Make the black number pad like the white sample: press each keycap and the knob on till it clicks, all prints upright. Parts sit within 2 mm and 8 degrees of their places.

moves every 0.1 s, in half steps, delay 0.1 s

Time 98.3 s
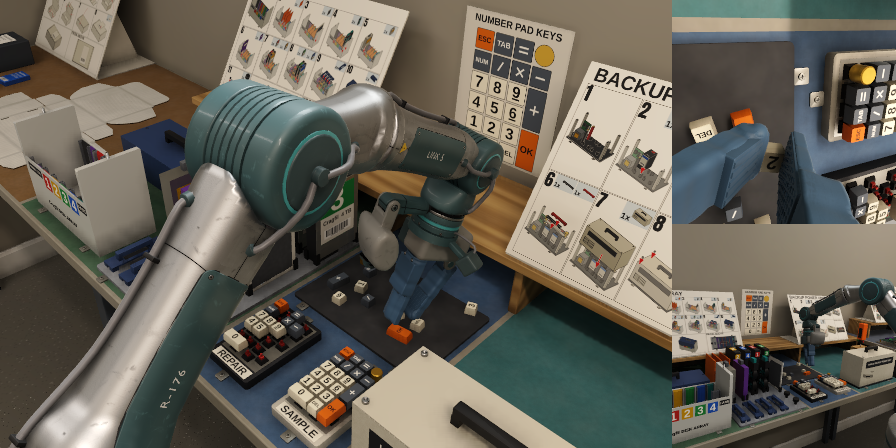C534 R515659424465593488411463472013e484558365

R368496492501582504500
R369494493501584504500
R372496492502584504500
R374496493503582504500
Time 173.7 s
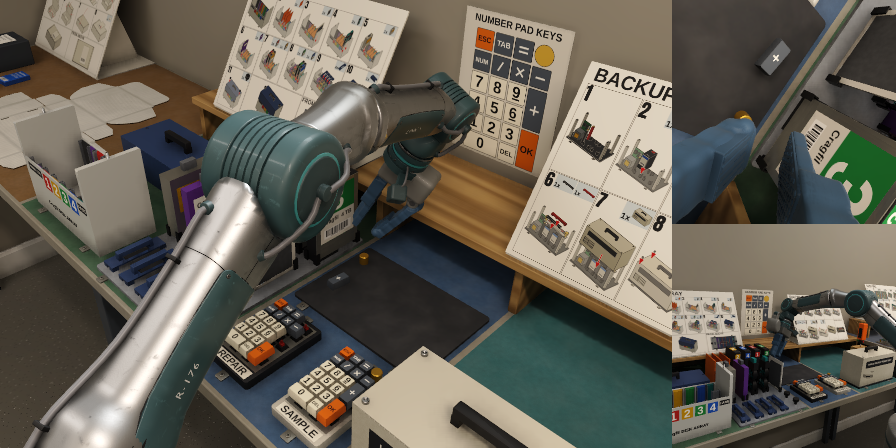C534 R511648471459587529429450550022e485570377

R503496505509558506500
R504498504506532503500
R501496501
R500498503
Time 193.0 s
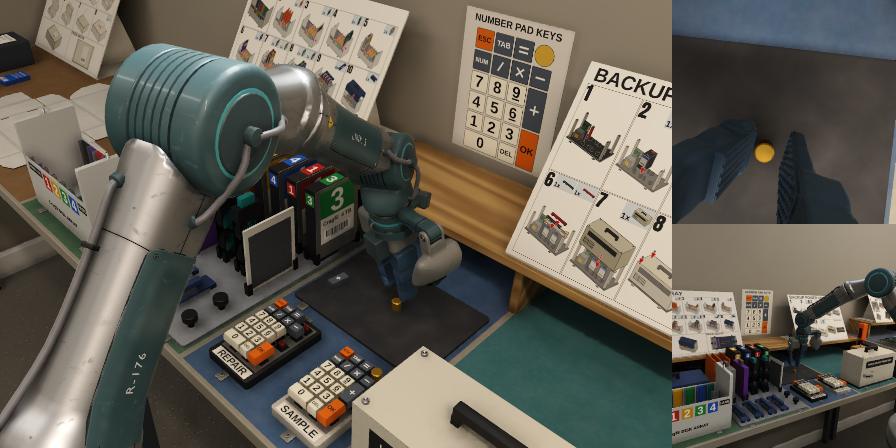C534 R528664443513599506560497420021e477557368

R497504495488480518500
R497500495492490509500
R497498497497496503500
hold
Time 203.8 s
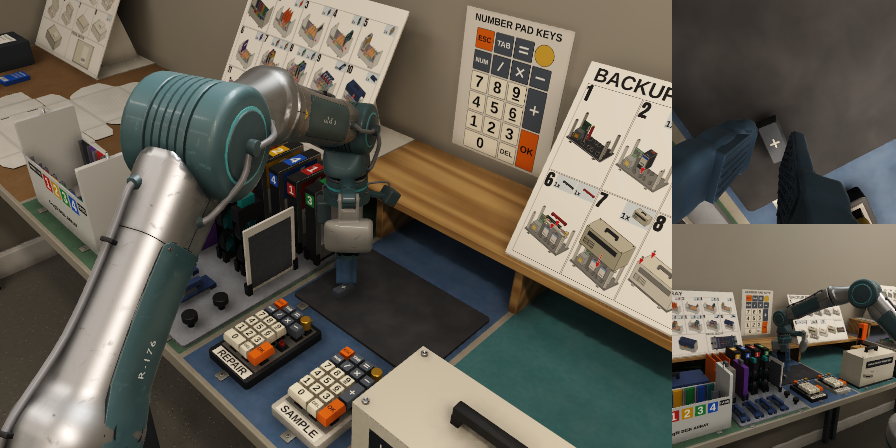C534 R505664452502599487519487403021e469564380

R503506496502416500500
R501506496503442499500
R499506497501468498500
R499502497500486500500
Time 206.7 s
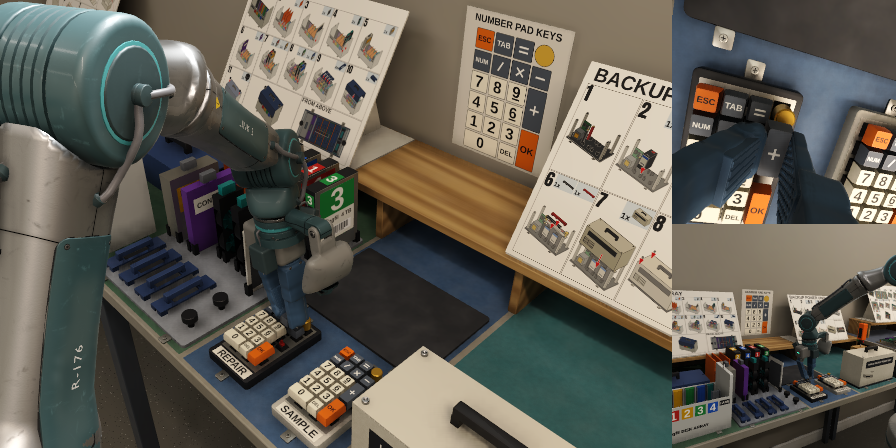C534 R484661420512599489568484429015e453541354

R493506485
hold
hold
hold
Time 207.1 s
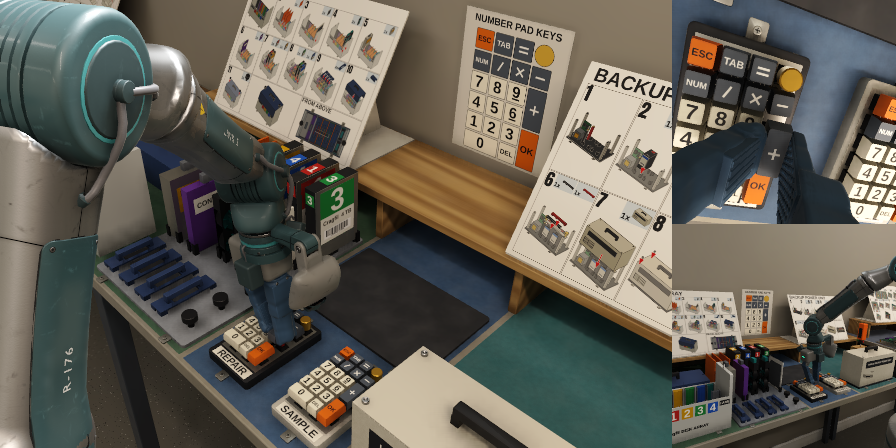C534 R483663417512599488569483429015e453541354

R499500499503500503500
R499504499504500504500
R499508499
R499508499
R500506500
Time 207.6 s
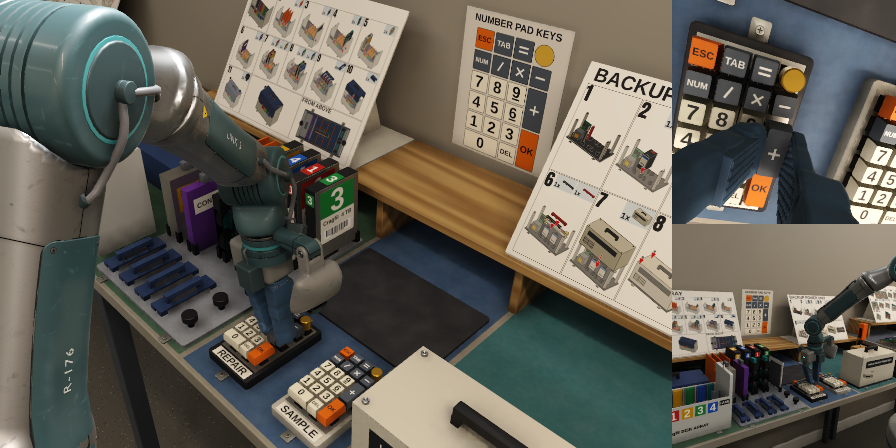C534 R482664417510599489569485429015e454541354

R501502499500500500510
R500498497501500501503
hold
hold
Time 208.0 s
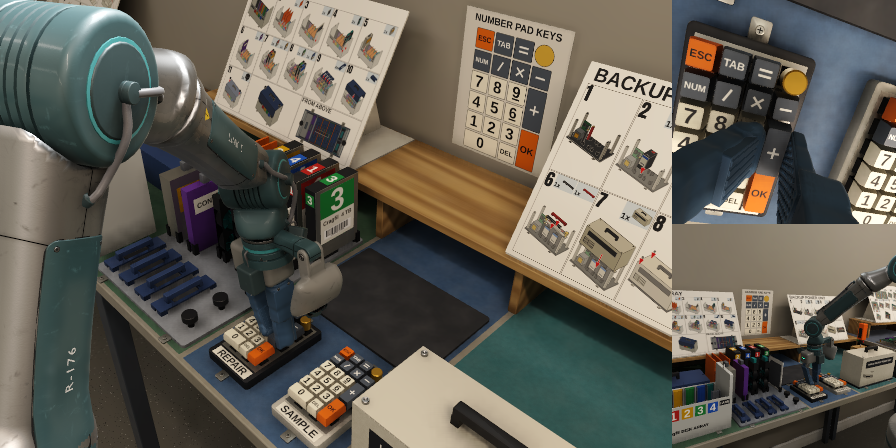C534 R482664417510599490569486429018e454541354

hold
hold
hold
R501490499507500504500
R500484500513500510500
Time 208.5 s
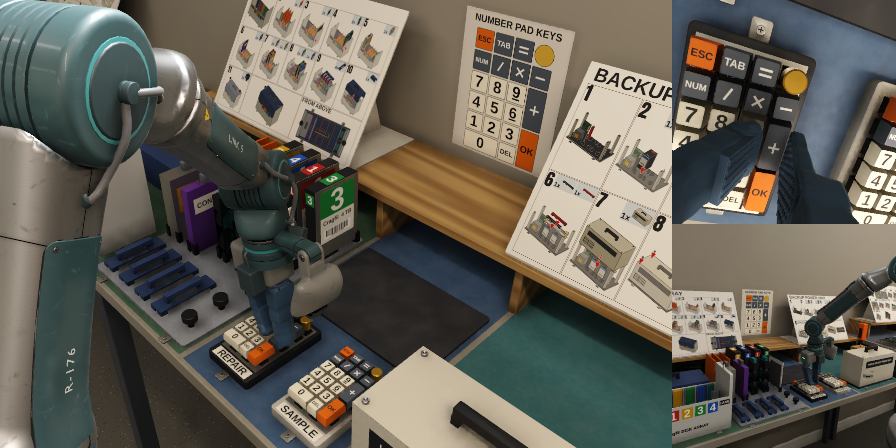C534 R482665417509599490569486429017e454541353

R492484506514500511500
R485494513510500510500
R487502510506500506500
R494508503
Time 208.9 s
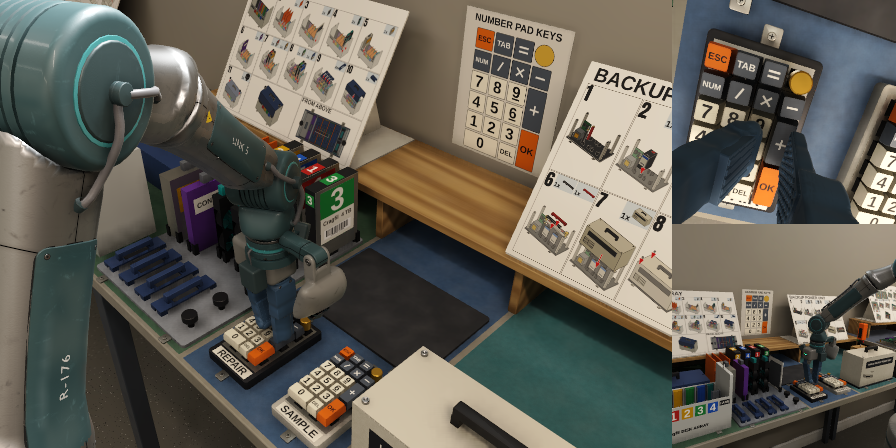C534 R480663419502600498570497428018e454540351

R497516497
R499524496
R500526497
hold
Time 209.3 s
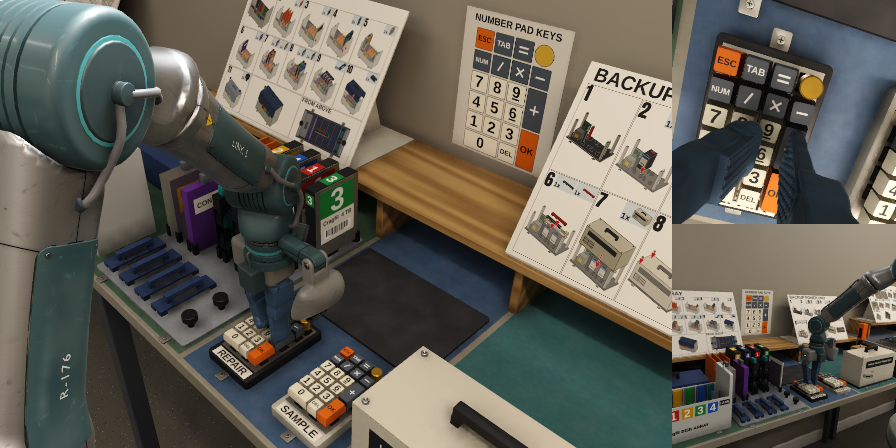C534 R480664419502600500570498428018e455540351

hold
R500502497
R500480497499500501540
R506454500500500500540
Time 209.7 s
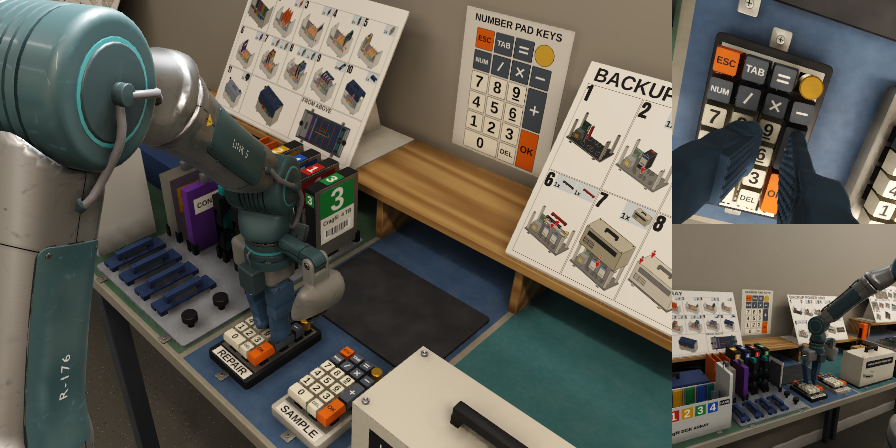C534 R480664420502600499570498428018e454540351

R516432501500500497540
R530424507496500496531
R543426511493500493500
R548430514493500493500
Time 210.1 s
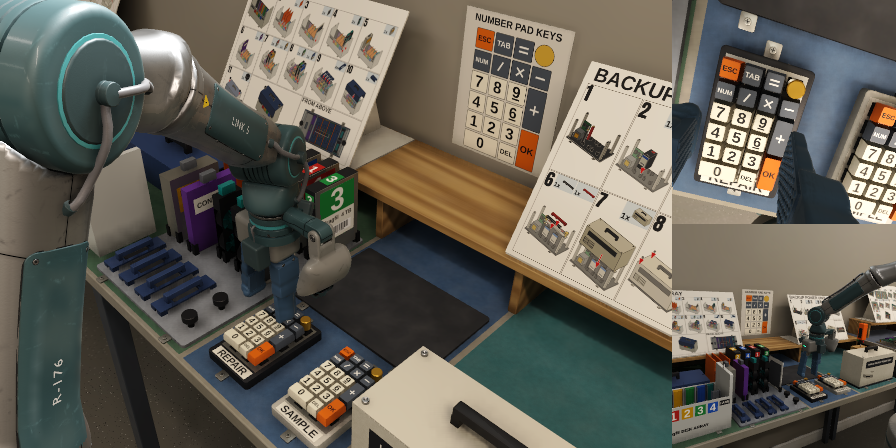C534 R484651421503600497570495428060e454538347

R547436512493500493500
R538450510494500494500
R524468507496500496500
R511482500
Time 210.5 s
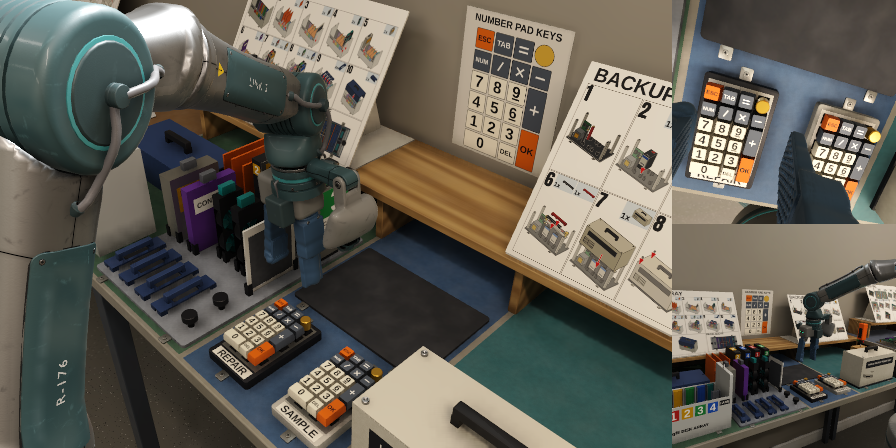C534 R493639424508599492569489429060e455539348

R503492497
hold
hold
hold
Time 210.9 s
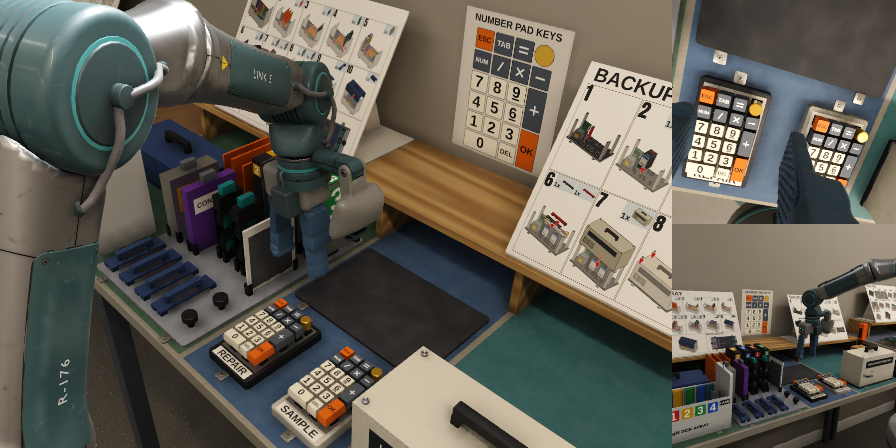C534 R494638424508599492569488429060e455539348

hold
hold
hold
hold
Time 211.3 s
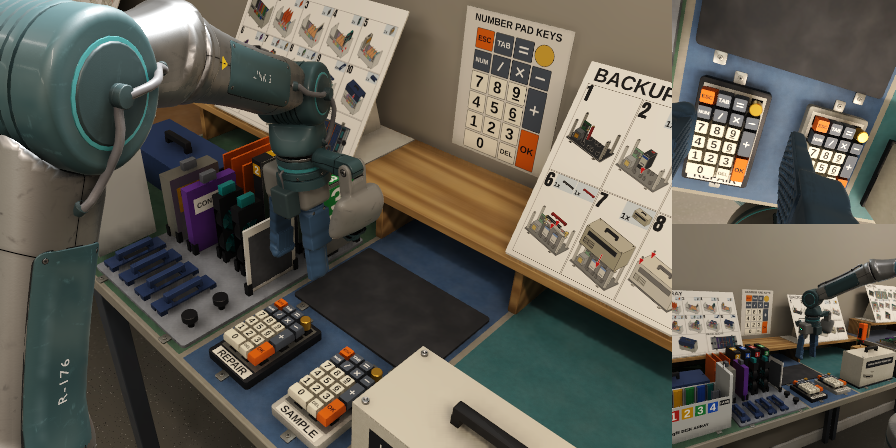C534 R494638424508599492569488429060e455539348

hold
hold
hold
hold
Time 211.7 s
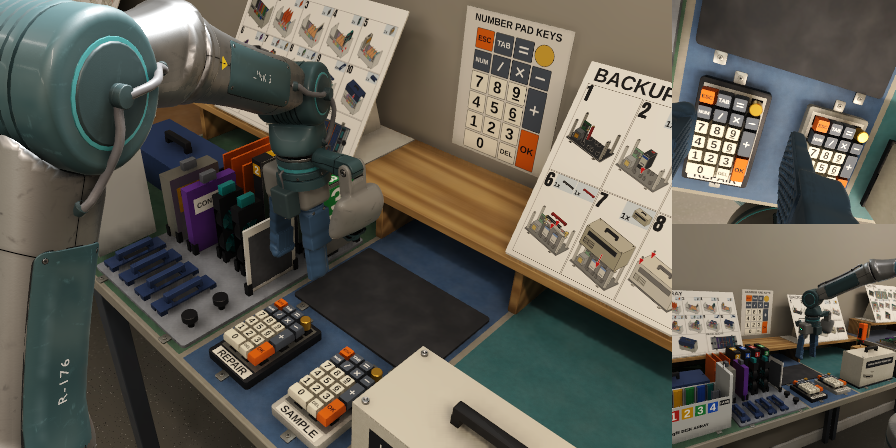C534 R494638424508599492569488429060e455539348

done
